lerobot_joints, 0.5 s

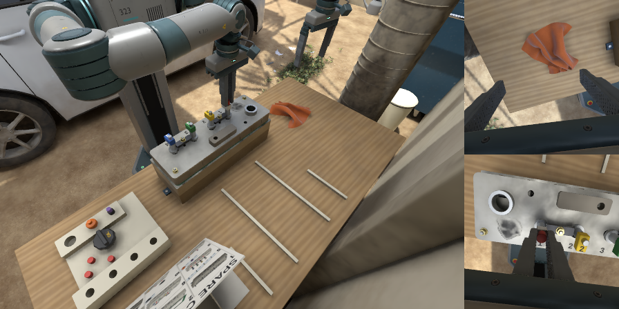R joints 99 11 -90 108 99 -89 97, 487 51 1013, -1 0 -100, 0 -100 0, 16. L joints 101 68 -90 105 97 -99 28, 544 448 1040, 0 0 -100, -18 -98 0, 128. Torso joints 693. Base. Camera 918 -356 1482, -43 43 -79, 70 72 1
{"right_j1.pos": 99.4, "right_j2.pos": 10.9, "right_j3.pos": -90.4, "right_j4.pos": 107.9, "right_j5.pos": 99.4, "right_j6.pos": -88.6, "right_j7.pos": 96.8, "right_grip.pos": 12, "left_j1.pos": 101.0, "left_j2.pos": 67.9, "left_j3.pos": -89.7, "left_j4.pos": 105.4, "left_j5.pos": 96.6, "left_j6.pos": -98.9, "left_j7.pos": 27.5, "left_grip.pos": 100, "t1.pos": 692.7, "forward.pos": 0.0, "left.pos": 0.0, "turn_left.pos": 0.0}

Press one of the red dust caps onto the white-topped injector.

{"right_j1.pos": 98.6, "right_j2.pos": 11.2, "right_j3.pos": -90.7, "right_j4.pos": 108.0, "right_j5.pos": 98.5, "right_j6.pos": -87.8, "right_j7.pos": 96.7, "right_grip.pos": 0, "left_j1.pos": 100.9, "left_j2.pos": 67.8, "left_j3.pos": -89.7, "left_j4.pos": 105.2, "left_j5.pos": 96.6, "left_j6.pos": -98.9, "left_j7.pos": 27.3, "left_grip.pos": 100, "t1.pos": 692.4, "forward.pos": 0.0, "left.pos": 0.0, "turn_left.pos": 0.0}
